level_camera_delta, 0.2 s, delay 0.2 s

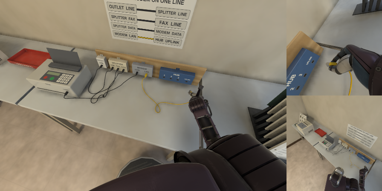R 292 567 410, -24 48 84, 90 44 1, 1, tips 11 28 105, 13 46 106, 6 37 56, -8 35 50, -18 34 45. Base. Head -19 55. Camera 656, 0 82 57, 100 0 0

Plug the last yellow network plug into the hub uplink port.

R505537486499494464499t502513497i502488496m500501499r499500499l500500500 B500500500
